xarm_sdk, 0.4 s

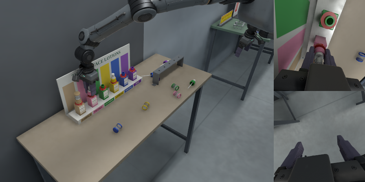R 300 -238 933, 19 -6 -98, 25 -96 11, 94. L 265 791 935, 0 0 -100, -85 -53 0, 29. Base. Camera -647 919 1611, 73 -31 -60, -39 -92 0
right.set_servo_cartesian([299.7, -237.5, 933.0, 173.7, -9.7, 15.9])
right.set_gripper_position(850)
left.set_servo_cartesian([264.8, 791.0, 934.8, 179.9, 0.0, -58.2])
left.set_gripper_position(259)
base.move(0.0, 0.0, 0.0)

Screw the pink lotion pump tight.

right.set_servo_cartesian([299.3, -237.5, 933.0, 173.7, -9.7, 15.9])
left.set_servo_cartesian([263.7, 791.6, 934.0, 179.7, 0.0, -98.7])
left.set_gripper_position(395)
base.move(-0.1, 0.2, 0.0)
